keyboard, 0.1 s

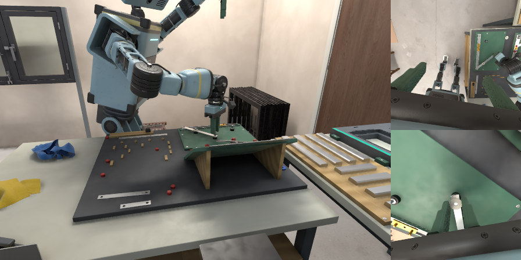R 86 377 927, 0 100 0, -54 0 -84, 23. L 138 -111 1257, 0 100 0, -6 0 -100, 110. Base. Camera 445, 0 38 93, 100 0 0

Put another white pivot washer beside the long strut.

R> f3 q4 x22
